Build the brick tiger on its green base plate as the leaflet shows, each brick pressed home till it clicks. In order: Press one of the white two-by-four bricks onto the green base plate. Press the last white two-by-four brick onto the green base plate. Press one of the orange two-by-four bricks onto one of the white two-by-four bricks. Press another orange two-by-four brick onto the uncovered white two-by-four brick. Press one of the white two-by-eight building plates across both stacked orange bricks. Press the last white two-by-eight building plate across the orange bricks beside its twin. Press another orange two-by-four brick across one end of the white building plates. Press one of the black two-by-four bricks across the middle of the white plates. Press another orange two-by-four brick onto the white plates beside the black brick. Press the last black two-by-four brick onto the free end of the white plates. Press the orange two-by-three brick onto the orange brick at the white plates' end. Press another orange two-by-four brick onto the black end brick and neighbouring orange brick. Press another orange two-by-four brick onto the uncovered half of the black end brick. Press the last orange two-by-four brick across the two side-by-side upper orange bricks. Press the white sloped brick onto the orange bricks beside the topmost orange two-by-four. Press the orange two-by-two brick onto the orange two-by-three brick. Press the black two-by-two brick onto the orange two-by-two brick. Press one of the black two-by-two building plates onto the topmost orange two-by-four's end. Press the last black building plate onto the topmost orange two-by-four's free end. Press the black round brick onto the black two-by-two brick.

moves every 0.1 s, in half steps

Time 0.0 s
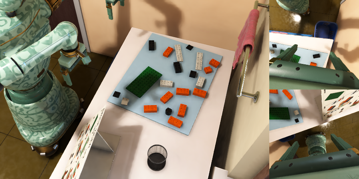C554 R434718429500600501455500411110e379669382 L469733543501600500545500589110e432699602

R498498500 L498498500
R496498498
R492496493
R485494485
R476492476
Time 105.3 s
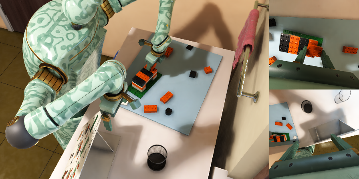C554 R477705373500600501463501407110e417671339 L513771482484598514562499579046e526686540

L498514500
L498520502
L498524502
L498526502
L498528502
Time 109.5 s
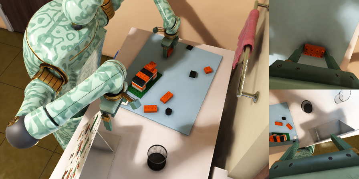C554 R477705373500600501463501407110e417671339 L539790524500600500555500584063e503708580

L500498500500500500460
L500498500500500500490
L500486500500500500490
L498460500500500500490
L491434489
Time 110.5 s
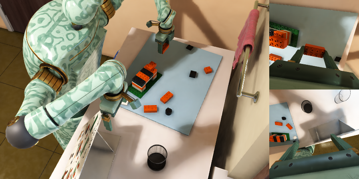C554 R477705373500600501463501407110e417671339 L529766507501600500557499582062e506702577

L437472413500504502500
L435478413500504500500
L431484412498504500500
L430488414498504502500
L428494414500504502500
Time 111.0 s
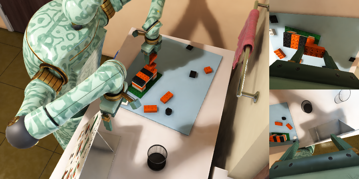C554 R477705373500600501463501407110e417671339 L511762484501600500560499580062e521692557

L426500414498504502500
L428508420498504502500
L433516429498504500500
L448522446
L468530467498502502500
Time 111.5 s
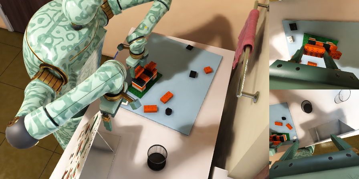C554 R477705373500600501463501407110e417671339 L495765466502600500562499578062e529688526

L485526485
L492514495
hold
hold
hold
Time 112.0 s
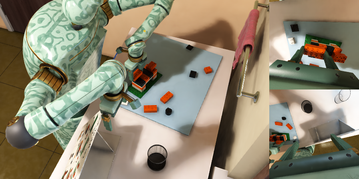C554 R477705373500600501463501407110e417671339 L494768465501600499562500578062e530690523

L500510498
L500518498502500502500
L500516498
L500508500
L500504500
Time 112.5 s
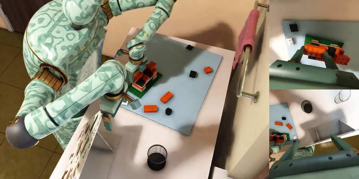C554 R477705373500600501463501407110e417671339 L494772464500600500562500578062e531693522

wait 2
L500500500
hold
L500502502
hold
L498502502
L498504502
L500508500
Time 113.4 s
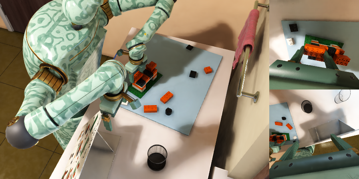C554 R477705373500600501463501407110e417671339 L494772464500600500562500578062e531693522

L500514500
L500520502
L500526502
L500526502
L500528502
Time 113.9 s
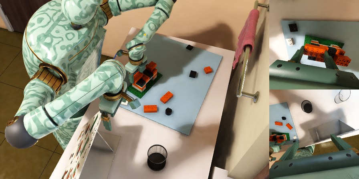C554 R476705373500600501463501407110e417671339 L494773464500600500562500578062e531694522

hold
hold
L500514500
L500502500500500502510
L500498500500500500509
hold
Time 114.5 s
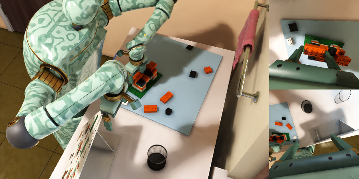C554 R477705373500600501463501407110e417671339 L494773464501600500562500578071e531694521

hold
L500494500
L502474498
L510454495
L540460481500504500500
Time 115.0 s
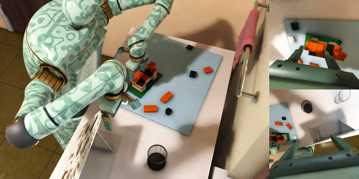C554 R477705373500600501463501407110e417671339 L496766463501600500563500578071e530689523

L571478465500506500504
L588506457500506502500
L590526455500506500500
L588542457500508498500
L585548458498508498500
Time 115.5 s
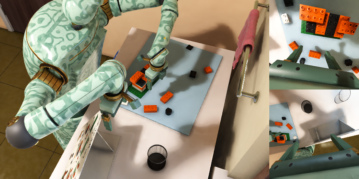C554 R477705373500600501463501407110e417671339 L519771452499600501568500574075e531695521

L577552464498506498500
L565552469498506498500
L542546479
L523538488
L508522495
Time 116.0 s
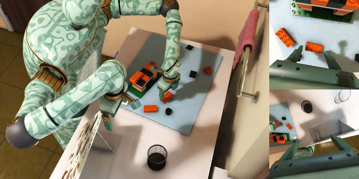C554 R477705373500600501463501407110e417671339 L532783446500600500570500571075e532706515

hold
hold
hold
L500510500
L500522498500502500500
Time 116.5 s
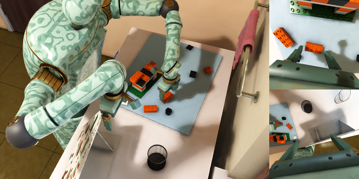C554 R477705373500600501463501407110e417671339 L532785446500600500570500571075e532708515

L500524498
L498520500
L498516500
L498514500
hold
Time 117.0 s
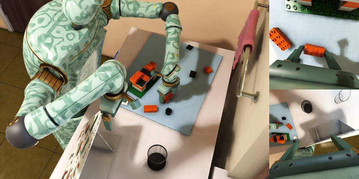C554 R477705373500600501463501407110e417671339 L532790446500600500571500571075e532711514

hold
L500498500500500500460
L500500500500500500460
L500500500500500500460
L500500502500500500490
L498496502500500500490
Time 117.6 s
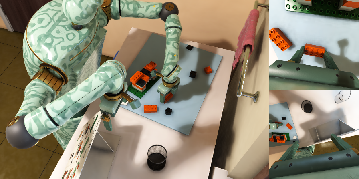C554 R477705373500600501463501407110e417671339 L532790446500600500571500571062e532711514

L487478507500498500490
L471456512500496500500
L450440520500494500500
L432432529500494500500
L421432536502494500500
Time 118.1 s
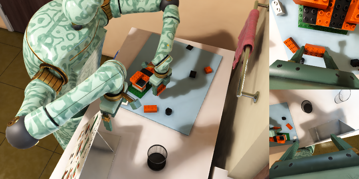C554 R477705373500600501463501407110e417671339 L520776451501600499568500574062e532702518

L417436538502492500500
L417446536500492500500
L425460532500492502500
L446486524502494502500
L467510513
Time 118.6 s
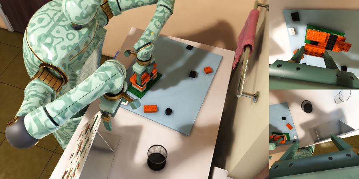C554 R477705373500600501463501407110e417671339 L502767458501600499563500578062e530690522

L486514505
hold
L498498502
hold
L498500500
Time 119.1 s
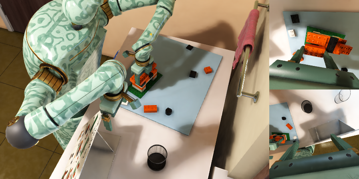C554 R477705373500600501463501407110e417671339 L501768459501600500563500578062e530691521

L496508502
L494516506500500502500
L494514506
L498508502
L500504500
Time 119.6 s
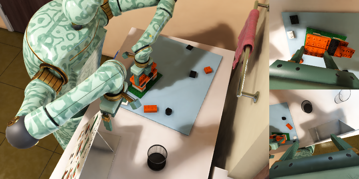C554 R477705373500600501463501407110e417671339 L500771459500600500563500578062e531693521

L500502500
hold
L500500502
L498500502
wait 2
L498502500
L498506500
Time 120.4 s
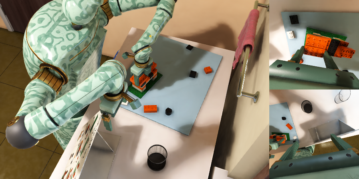C554 R477705373500600501463501407110e417671339 L500771459500600500563500578062e531693521

L498508500
L498514502
L498520502
L498526502
L498528502
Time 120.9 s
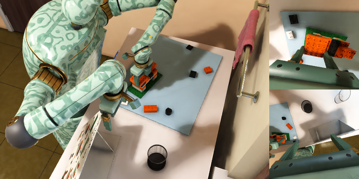C554 R476705373500600501463501407110e417671339 L500772459501600500563500578063e531694520

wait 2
L498528502
hold
L498526502
L498514502
L500502500502500502510
L498498500502500502509
